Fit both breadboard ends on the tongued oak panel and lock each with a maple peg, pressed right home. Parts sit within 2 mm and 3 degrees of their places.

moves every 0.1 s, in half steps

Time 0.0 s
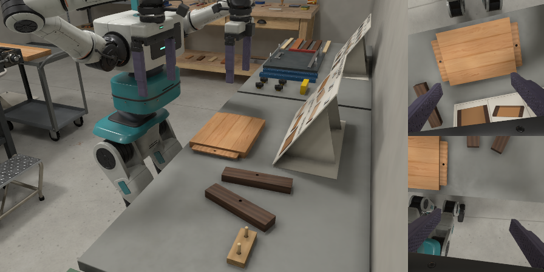C529 R466584474500600500454500411128e394529458 L525592520500600500546499589128e534543592

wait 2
R498500499
R496500495500502500500
R494500491501504498500e487504501
R492498487501506498500e482506502
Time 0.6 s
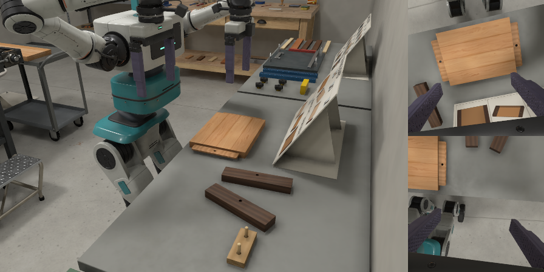C529 R465584473500600501453501412128e392530458 L526592520500600500546499589128e534543592

R488498485501508496500e479510503
R486500481501510496500e476512503
R483500479502510497500e474514502
R481500478502510497500e474516502
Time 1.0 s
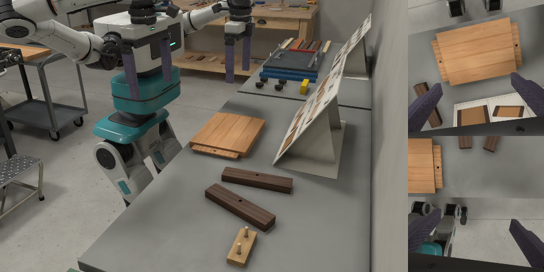C529 R462583469504600502447504415128e387533459 L525592520500600500546500589128e534543592

R481502478502512497500e473520501
R480504479503512495500e470524502
R480506479506512494500e468528501
R480510479506510494500e471530500
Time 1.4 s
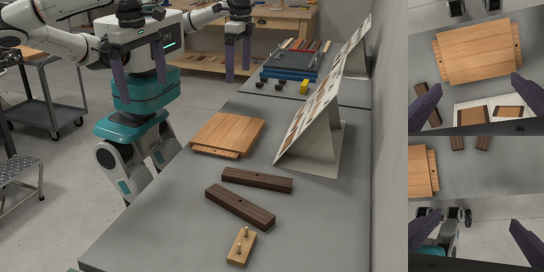C529 R458584464508600505440509420128e380539459 L525592520500600500546500589128e534543592

R479512481506510494500e471534500
R482514483508510496500e475536498
R486518486508508496500e479540496
R488520489508506496500e483544493
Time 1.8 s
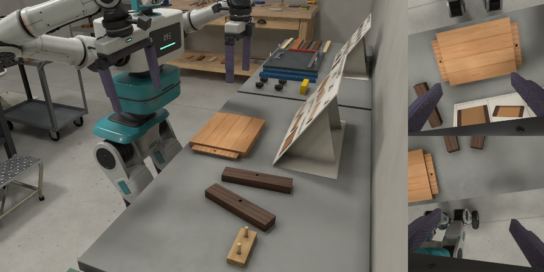C529 R454587461513599510435516426128e375547458 L525592520500600500546500589128e534543593

R493520493509506494500e488544492
R496522495511504495500e494542491
R501524498509500497500e502546487
R504524501508498498500e507542486
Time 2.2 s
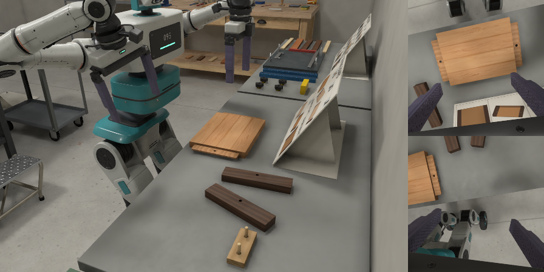C529 R453592460518597518434525429128e373557456 L525592520500600500546500589128e534543593

R509522504508496498500e514542483
R514520507507494497500e517540482
R518520509504494498500e521532483
R519518511503492499500e528526480
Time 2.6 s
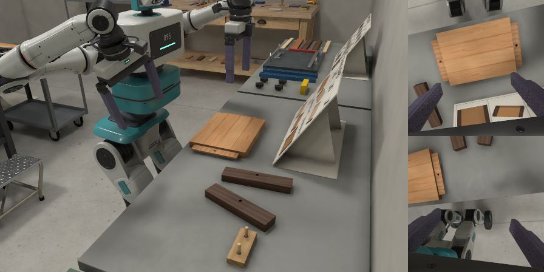C529 R456597461519595523438530428128e377565453 L525592520500600500546500589128e534543593

R521514509502490501500e530522479
R521510509501490503500e534518482
R522508510499488502500e534512482
R521508509496488502500e534508484
